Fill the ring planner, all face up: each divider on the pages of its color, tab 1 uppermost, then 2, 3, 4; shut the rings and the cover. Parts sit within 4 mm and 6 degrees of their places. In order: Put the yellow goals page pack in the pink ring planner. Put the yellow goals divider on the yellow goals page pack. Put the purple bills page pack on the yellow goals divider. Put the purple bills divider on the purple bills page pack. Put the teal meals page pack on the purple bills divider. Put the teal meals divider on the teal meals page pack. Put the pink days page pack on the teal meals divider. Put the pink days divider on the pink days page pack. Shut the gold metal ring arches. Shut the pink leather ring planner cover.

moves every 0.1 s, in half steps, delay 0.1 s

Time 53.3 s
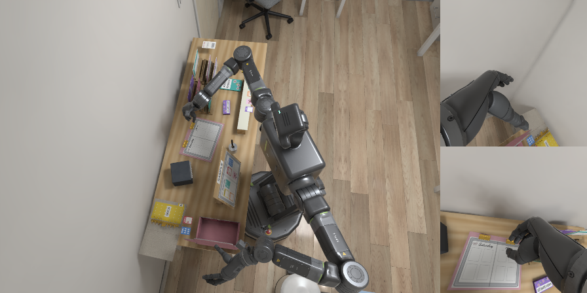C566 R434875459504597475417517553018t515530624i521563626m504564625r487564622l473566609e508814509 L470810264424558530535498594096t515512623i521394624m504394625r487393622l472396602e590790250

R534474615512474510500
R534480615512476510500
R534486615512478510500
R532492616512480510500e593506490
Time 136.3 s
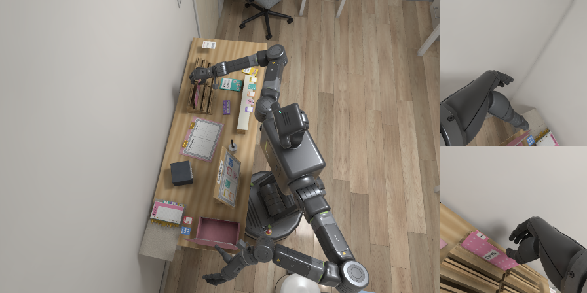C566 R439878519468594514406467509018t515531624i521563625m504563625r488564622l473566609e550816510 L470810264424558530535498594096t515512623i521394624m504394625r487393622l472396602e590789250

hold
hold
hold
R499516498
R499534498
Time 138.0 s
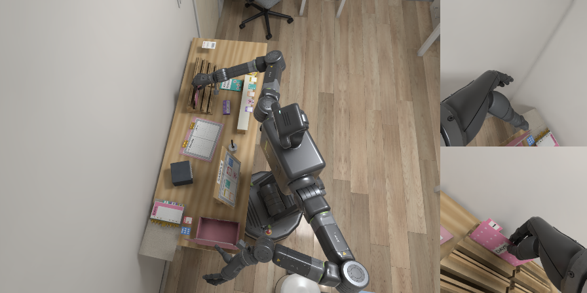C566 R438891519468594514406467508000t515538625i521552626m504553625r488553622l472557609e549825510 L470810264424558530535498594096t515512623i521394624m504394625r487393622l472396602e590789250

R499474498t502522490i499487495m501496497r500497498l500493500
R499452498t505535481i498480491m501493495r501494497e510470502
R498436496t505536479i498478489m501491495r501492496
R498440496r501493497
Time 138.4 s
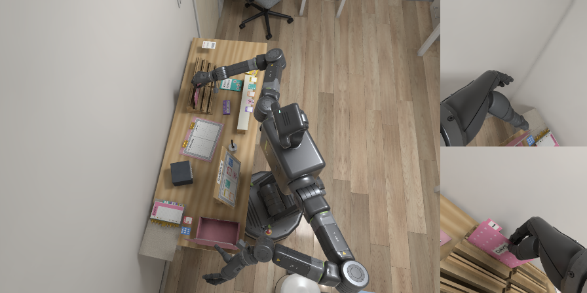C566 R439885519469594514406467508000t515541623i521552626m504552624r487552622l472550609e549822510 L470810264424558530535498594096t515512623i521394624m504394625r487393622l472396602e590789250

R498462496i498476488
Ri498475487
hold
hold
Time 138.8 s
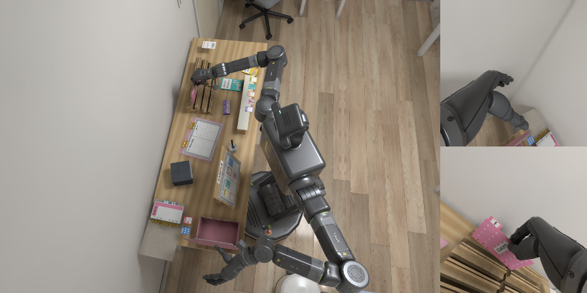C566 R439879519469594514406467508000t516542623i521553626m505551624r487549621l472549609e550817510 L470810264424558530535498594096t515512623i521394624m504394625r487393622l472396602e590789250

hold
hold
R492486475497504499500
R483476448493508495500
R474470415488514493500
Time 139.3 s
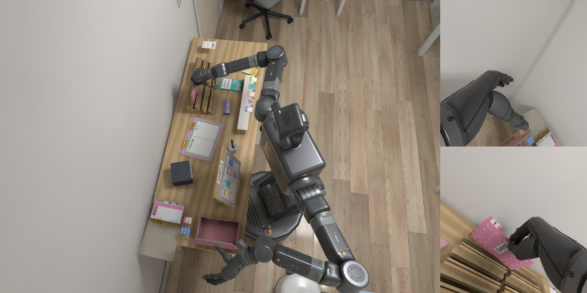C566 R438878518469594514406467509000t516542623i521553626m505551624r487549621l472549609e550817510 L470810264424558530535498594096t515512623i521394624m504394625r487393622l472396602e590789250

R470472394486518489500
R466474381486520489500
R468478380485520487500e422516509
R467482383483520488500
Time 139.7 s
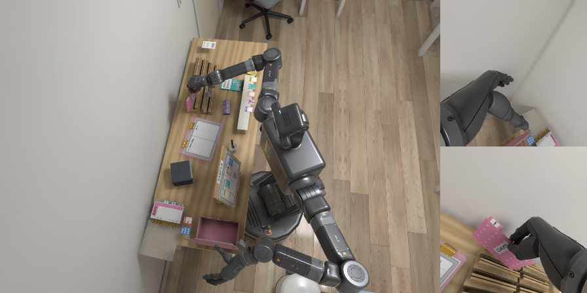C566 R434873499476597508406474522000t516542623i521553626m505551624r487549621l472549609e543822511 L470810264424558530535498594096t515512623i521394624m504394625r487393622l472396602e590789250

R467484383483520488500
R468488380482520486500
R468490380482522486500t504533481i497474486m500493497
R468494380480522487500
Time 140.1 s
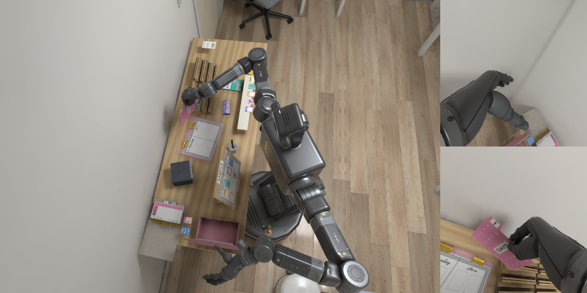C566 R428870476484599500408485537000t516542623i521553626m505551624r487549621l472549609e523821512 L470810264424558530535498594096t515512623i521394624m504394625r487393622l472396602e590789250

R468498380480522487500
R470504381478524486500
R471508383477526485500
R472514384475526486500
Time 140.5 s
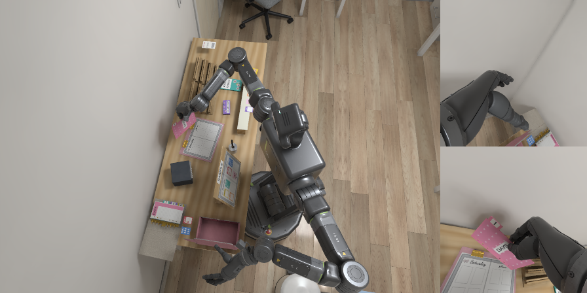C566 R423870452492599489415499552000t516542623i521552626m504551624r487549621l472549609e497812506 L470810264424558530535498594096t515512623i521394624m504394625r487393622l472396602e590789250

R472520384475526486500e393468428
R475522385473528486500e406470426
R476522387471528487500
R476520387471530487500
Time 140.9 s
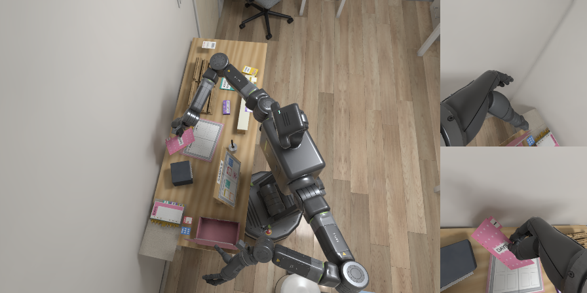C566 R418874428499596473426517565000t516542623i521552626m504551624r487549621l472549609e476806492 L470810264424558530535498594096t515512623i521394624m504394625r487393622l472396602e590789250

R476514383471530487500
R477514384472528489500
R477516384472528489500e445508420
R478520386472528489500e451514419
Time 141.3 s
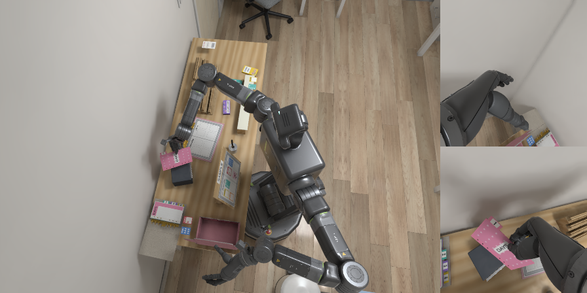C566 R414877405500590456442536573000t516542623i521552626m504551624r487549621l472549609e463806476 L470810264424558530535498594096t515512623i521394624m504394625r487393622l472396602e590790250

R478524386471528487500e457518416
R478538393471526487500e464530422
R477542393471526487500
R477552400471526487500t503533481i497474486m501494497r501496498
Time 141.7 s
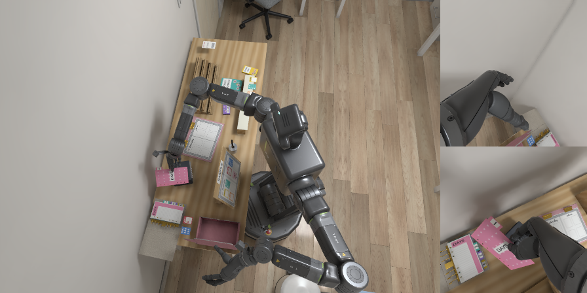C566 R409882382497580440460554574000t516542623i521552626m504551624r487549621l472549609e454810460 L470810264424558530535498594096t515512623i521394624m504394625r487393622l472396602e590790250

R478560401471526487500
R478568406471524487500
R478572410472524489500
R481572420475522490500
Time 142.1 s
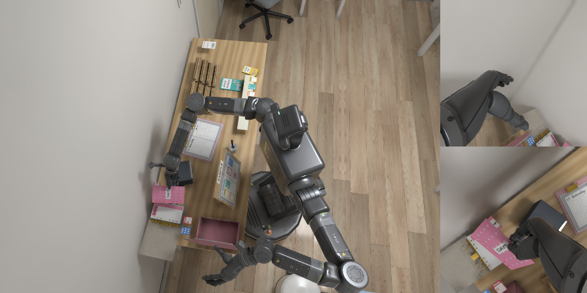C566 R405893361493568427479570568000t516542623i521552626m505551624r488549621l472549609e450820444 L470810264424558530535498594096t515512623i521394624m504394625r487393622l472396602e590790250

R483566435480518490500e505552433
R489552454484512495500
R492542470489510496500
R498526487
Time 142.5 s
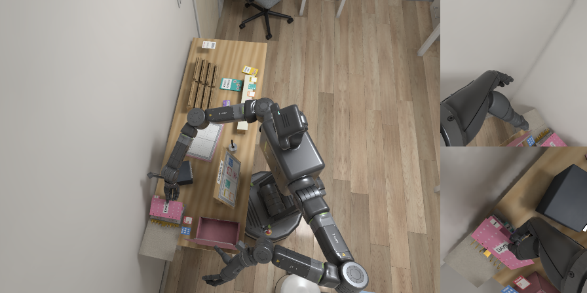C566 R401906347488558419492581559000t516542623i521552626m505551624r488549621l472549609e451831431 L470810263424558530535498594096t515512623i521394624m504394625r487393622l472396602e590790250

hold
hold
hold
hold
hold
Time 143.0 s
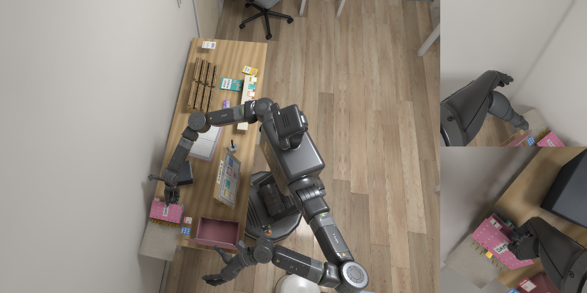C566 R401910345486556418494582557000t516542623i521552626m505551624r488549621l472549609e451834429 L470810264424558530535498594096t515512623i521394624m504394625r487393622l472396602e590790250

Rt503533482i497473485
R501496506
hold
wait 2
R501502502497500499500
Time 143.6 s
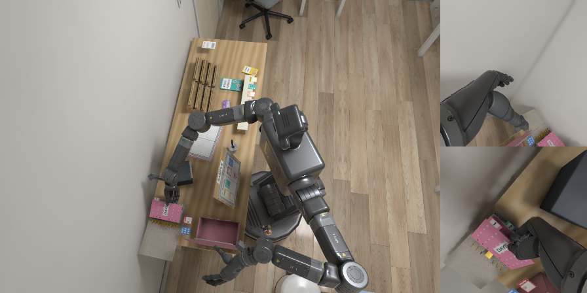C566 R401909345486556418494582557000t516542623i521552626m505551624r488549621l472549609e451834429 L470810264424558530535498594096t515512623i521394624m504394625r487393622l472396602e590790250

R501508502496500497500
R502512504
R504510503
R503510501
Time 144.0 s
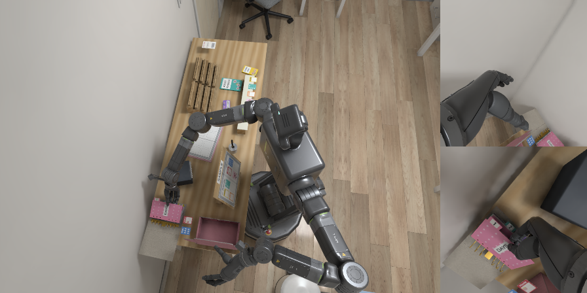C566 R401911345487555418495583556000t516542623i521552626m505551624r488549621l472549609e452835429 L470810264424558530535498594096t515512623i521394624m504394625r487393622l472396602e590790250

R501510502
R501506502
hold
Rm499495497
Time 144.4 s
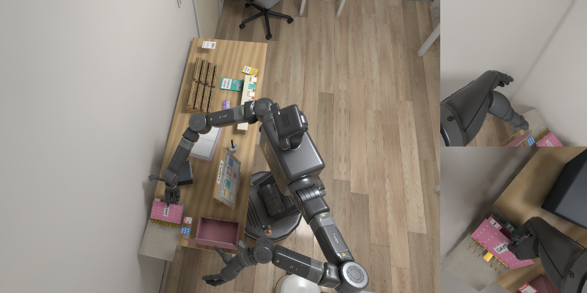C566 R401913345487555418495583556000t516542623i521552626m505551624r488549621l472549609e452837429 L470810264424558530535498594096t515512623i521394624m504394625r487393622l472396602e590790250

hold
hold
Rt501518493i499486494m501498499r501498499
Rt501500500i500499500m501500500r500499500
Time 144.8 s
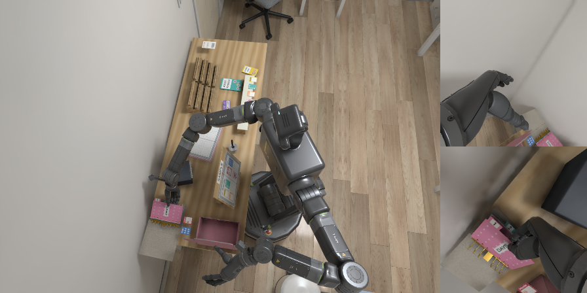C566 R401913345487555418495583556000t516542623i521552626m503551624r488549621l472549609e452837429 L470810264424558530535498594096t515512623i521394624m504394625r487393622l472396602e590790250

Rt500499500i500501500m500501500r500501500l500501500
Rt500499500i499501500m500502500r500502500l500502500
Rt500499500i499502500m500502500r500503500l500503500
Rt500498499i499502499m501503500r500503500l500504500
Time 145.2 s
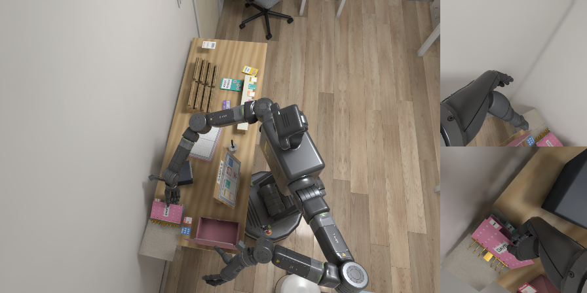C566 R401913345487555418495583556000t516539624i521554626m504553624r488551621l472551609e452837429 L470810264424558530535498594096t515512623i521394624m504394625r487393622l472396602e590790250

Rt499491500i500511499m500509501r500508500l500513500
Ri500509499r500509500l500511500
Rt499494501r500509500
Ri500501500m500503500l500505500
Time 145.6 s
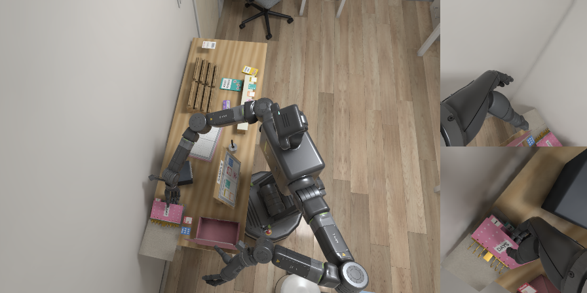C566 R401913345487555418495583556016t515531624i521563625m504561625r488560621l472562609e452837429 L470810264424558530535498594096t515512623i521394624m504394625r487393622l472396602e590790250

R501498502504504498500
R502498499511508495500m500501500
R500498496519512489500
R500500491528514484500
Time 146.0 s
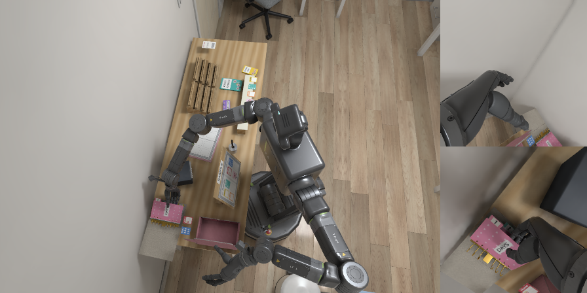C566 R401913345485559421499580560018t515530624i521564625m504563625r488563621l472566609e452836427 L470810264424558530535498594096t515512623i521394624m504394625r487393622l472396602e590790250

R500502496530516483500
R503500501529516486500
R503496516522512489500
R507488528
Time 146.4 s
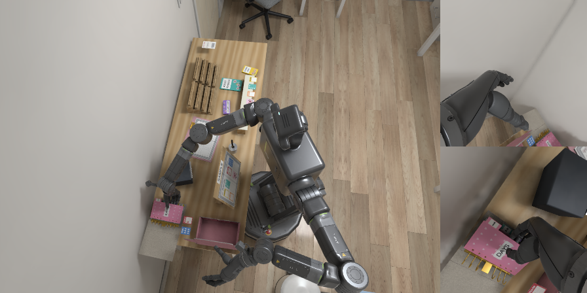C566 R401915345485574435513567573018t515530624i521564625m504563625r488563621l472566609e454835413 L470810263424558530535497594096t515512623i521394624m504394625r487393622l472396602e590790250

R509480531504500500500t500503499i500499500l500499500
R509474522503492505500t501508498i500497499m500499500
R509472509506482508500t500502500i500499500m500500501
R507476501508474512500t500505499i500498499m500499500
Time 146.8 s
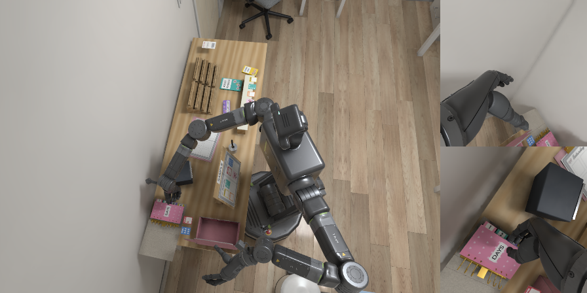C566 R402911350485577438512564576013t516535623i521562625m504563625r488563621l472565609e452832417 L470810264424558530535498594096t515512623i521394624m504394625r487393622l472396602e590789250

R509478496509470513500t499496501i500501501e495474504
R507480496509470513500
R508478498507468514500
R509482500508470516500
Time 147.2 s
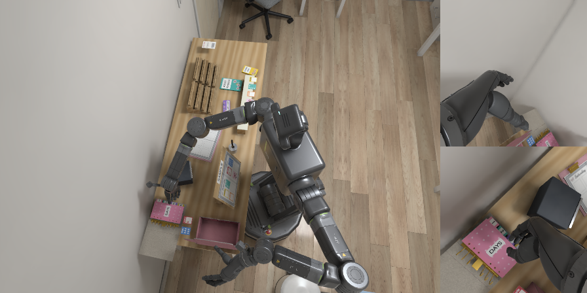C566 R404907349491580440491559580015t515532624i521563626m504562625r488563621l472565609e451827418 L470810263424558530535498594096t515512623i521394624m504394625r487393622l472396602e590789250

R508480498508470516500
R509480496510470515500
R507480496509470513500
R510480497510468515500
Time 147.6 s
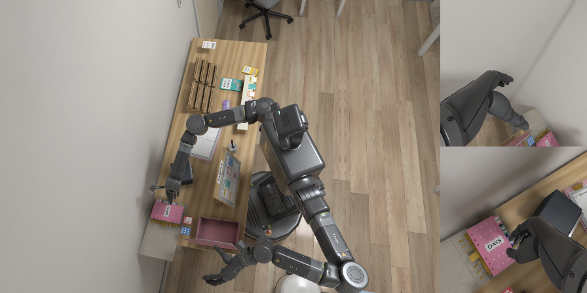C566 R405904348494582443468552579016t515532624i521563626m504562625r488563621l472565609e450824420 L470810264424558530535498594096t515512623i521394624m504394625r487393622l472396602e590789250

R508482498509472513500
R508482498506476513500e496478502
R504488500504484509500
hold
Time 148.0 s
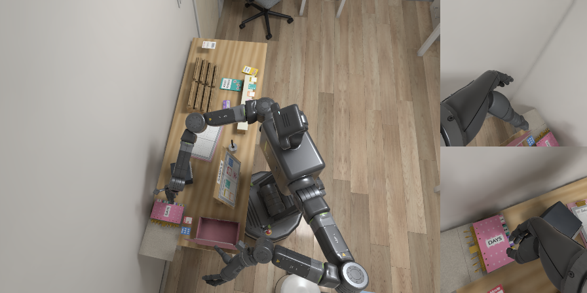C566 R407901347497585447450544574016t515532624i521563626m504562625r488563621l472565609e450820421 L470810264424558530535498594096t515512623i521394624m504394625r487393622l472396602e590789250

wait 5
R503498501
hold
R503498501500498500500
R502498504
hold
